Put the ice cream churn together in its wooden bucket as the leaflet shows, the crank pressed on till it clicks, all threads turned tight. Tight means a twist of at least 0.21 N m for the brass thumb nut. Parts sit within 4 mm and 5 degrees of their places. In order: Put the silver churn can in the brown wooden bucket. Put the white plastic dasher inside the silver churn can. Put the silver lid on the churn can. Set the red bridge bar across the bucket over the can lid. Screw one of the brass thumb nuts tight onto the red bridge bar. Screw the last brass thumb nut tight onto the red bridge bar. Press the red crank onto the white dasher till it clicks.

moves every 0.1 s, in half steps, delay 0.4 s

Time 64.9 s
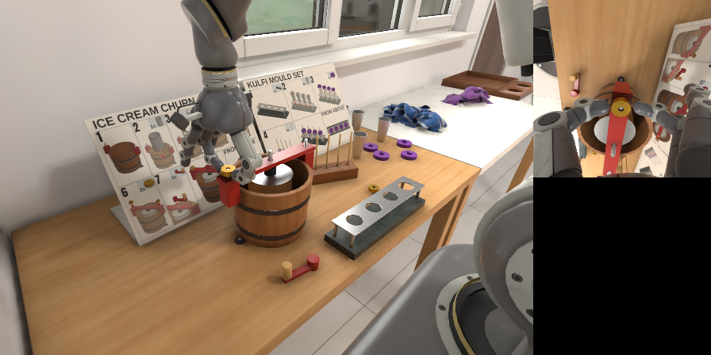C532 R478583384500600500421500562037t500468657i530610669m500528660r470609669e526452323

R501500498500396500500i500502498r500502498
R500500500500398500500
R500500500500398500500
R501500498500396500500i500504496
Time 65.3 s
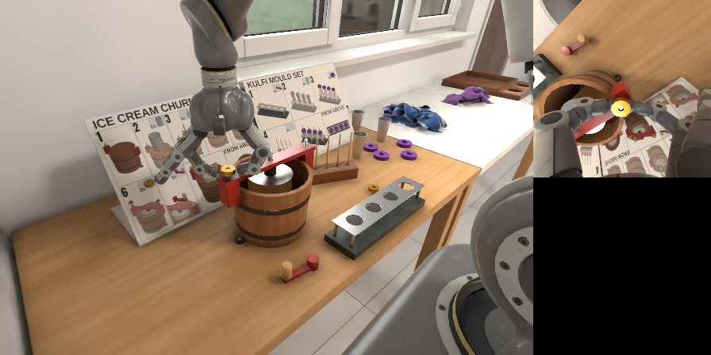C532 R478583384500600500401500487036t500469658i530624658m500528660r470623658e529452326

R502500499500398500500i500505496
R502500499500398500500
R502500501500398500500t500505500m500495500
R502500501500396500500
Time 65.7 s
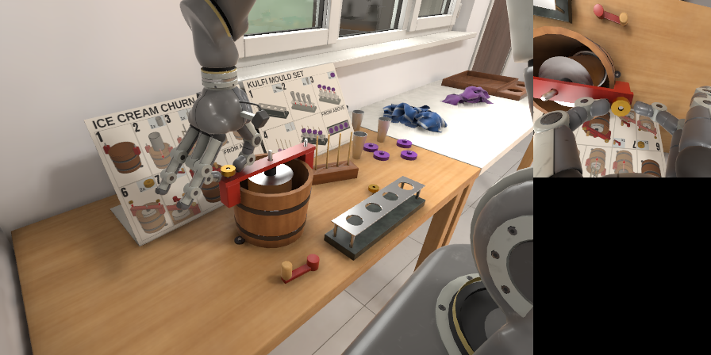C532 R478583384500600500440500420036t500469658i530620661m500528660r470624657e533453329

R502500501500410500500t500505500m500495500
R500500500500450500500t500499500m500499500
Rt500501498i500498502m500496498r500498502
Rt500506497i500495505m500489495r500494505
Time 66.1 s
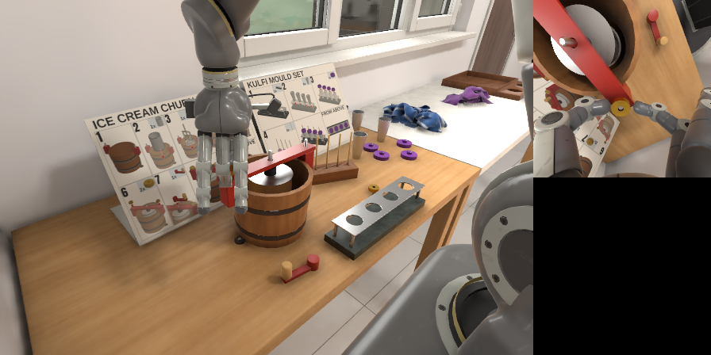C532 R479583384500600500514500401032t500471658i530625657m500526660r470624657e537453332

Rt500511494i500493506m500483491r500493506
R500498500500514500500i500492507r500492506
R500498500500552500500t500512495i500492506m500483492r500492506
R498498499500588500500i500492506r500492506
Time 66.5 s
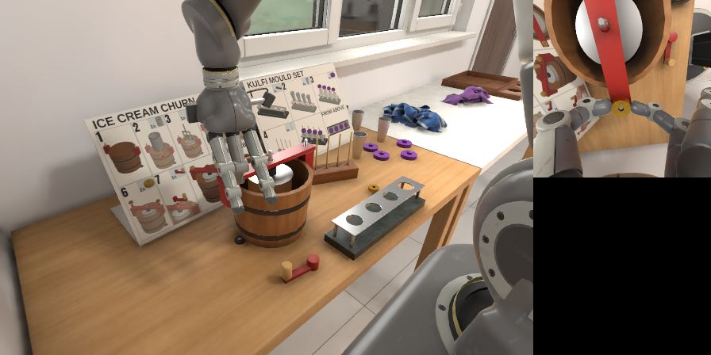C532 R479583384500600500545500411027t500472658i530624657m500522659r470624658e540454333

R498498499500602500500i500492506r500492505
R498498499500604500500i500492505r500492505
R499498502500604500500r500492505
R499498502500604500500i500497502r500492505
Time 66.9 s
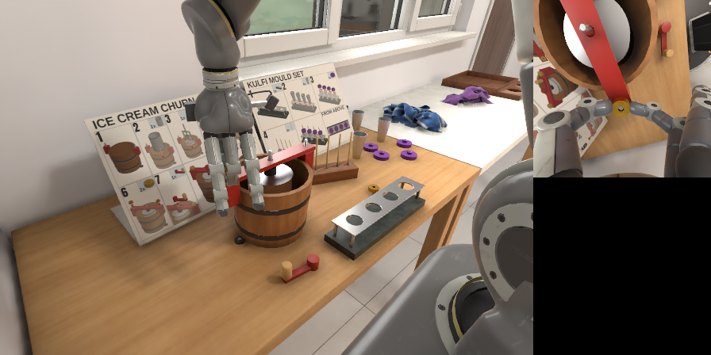C532 R479583384500600500520500402023t500474657i530615665m500520658r470614665e539454333

R499498502500602500500i500495503m500484492r500492505
R499498502500602500500r500493504
R499498502500604500500i500498501m500484493
R499498502500604500500t500510495i500499500m500485493r500498501
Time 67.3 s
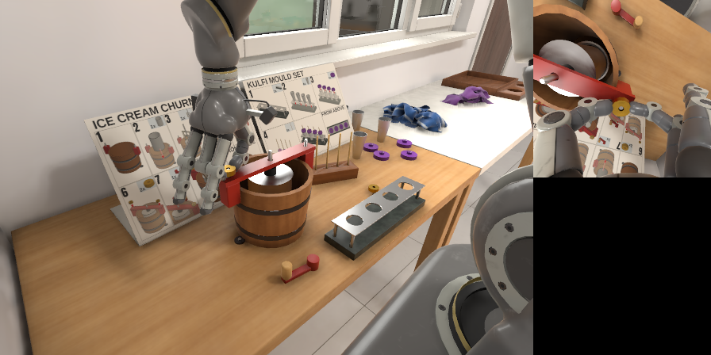C532 R479583384500600500444500417023t500474657i530606671m500521659r470605671e534453330

R499498502500604500500i500499500r500499500
R499498502500602500500t500510496i500498501
R501498502500602500500t500509496i500496502m500486493r500499500
R502498501500604500500r500498501
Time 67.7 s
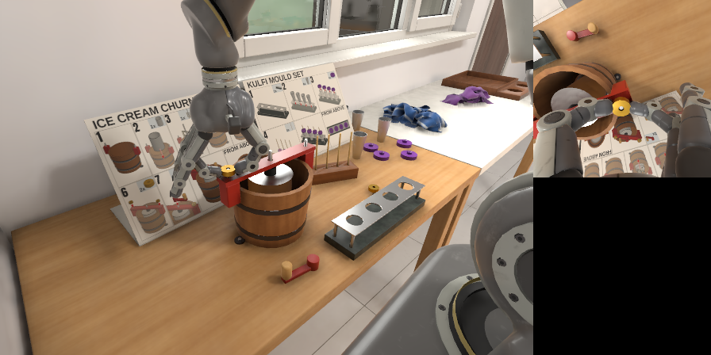C532 R478583384500600500402500482023t500474657i530602673m500521659r470597676e531452327

R502498501500604500500m500486494
R502498501500604500500i500498501
R502498501500602500500t500505498i500499500m500492497
R502500501500602500500t500501500i500501500m500499500r500501499
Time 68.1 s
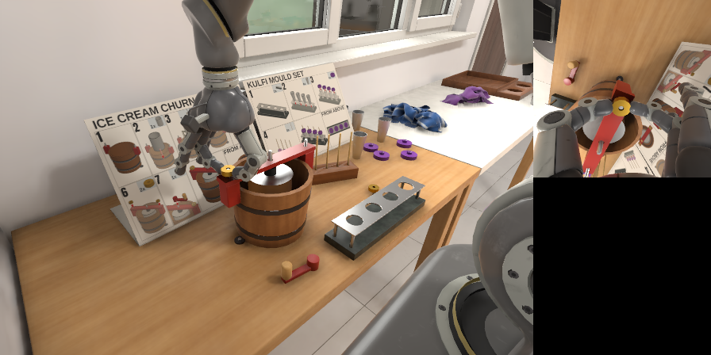C532 R479583384500600500418500558023t500474658i530600674m500521659r470596676e527452324

R502500501500570500500t500499500m500501500
R502500501500490500500t500498500m500502500
R499500502500422500500t500496499m500503499r500501500
R499500502500398500500t500495499i500505497m500506499r500507497
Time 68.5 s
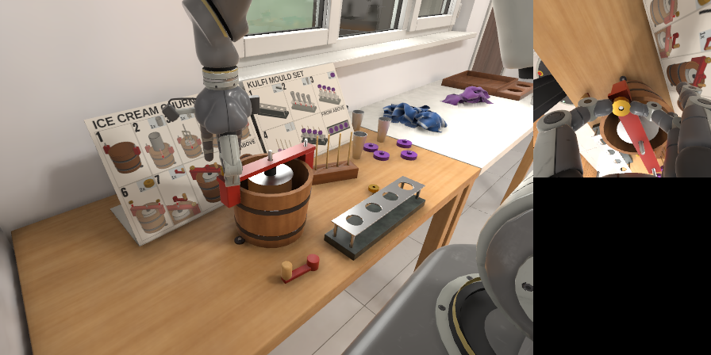C532 R479583384500600500484500599024t500474658i530597675m500521660r470595677e523452321

R498500499500396500500i500512492m500506500r500517490
R499500498500396500500t500499500i500514491m500504500r500518489
R498500499500396500500i500515490m500501501r500518488
R498500499501396498500i500514489r500512491
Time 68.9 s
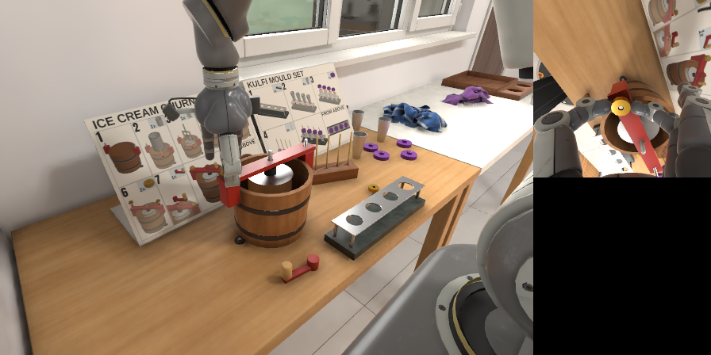C532 R479583385500600501466499594030t500471658i530599675m500524660r470596676e523452321

R499500498501398498500i500510491r500509493
R501500498498398499500r500506495
R501500498498396499500
R500500500500398500500i500508493
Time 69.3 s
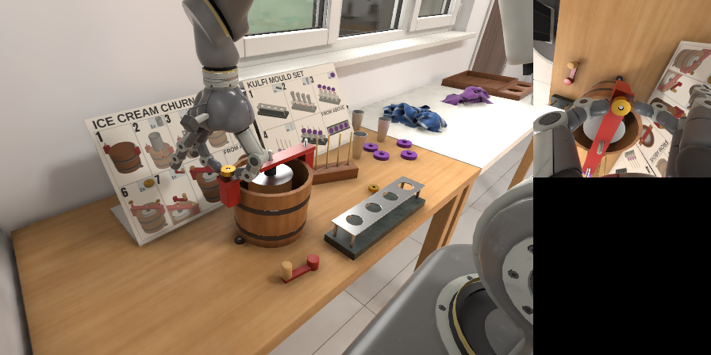C532 R479583384499600500409499541037t500469657i530616664m500528660r470617663e527452324

R501500498500398500500r500501499
R501500498500398500500i500505496
R501500498500398500500i500502498
R502500499500396500500
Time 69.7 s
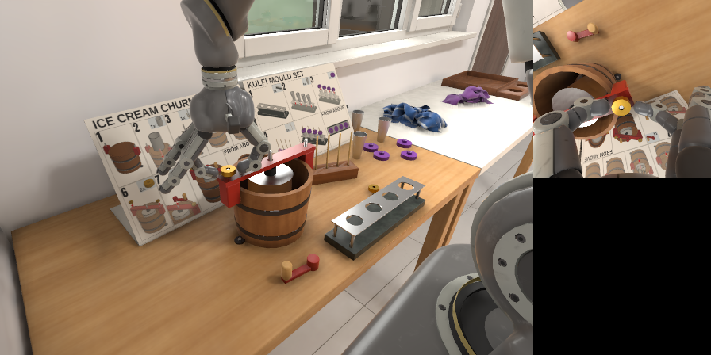C532 R478583384500600500407500464036t500469658i530619662m500528660r470624658e530452327

R502500499500396500500
R502500501500398500500t500505500m500495500
R502500501500398500500
R500500500500418500500t500505500m500495500
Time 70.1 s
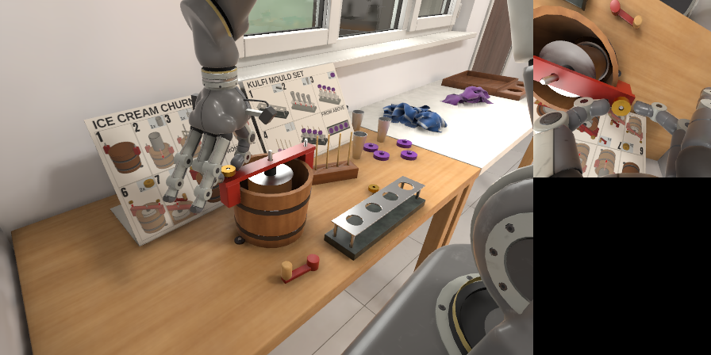C532 R479583384500600500460500408036t500469658i530624657m500528660r470624657e534453329

R500500500500458500500t500500501m500495500
Rt500500499i500498502m500496498r500499501
Rt500505497i500494505m500490495r500494505
Rt500510495i500493506m500485491r500493506
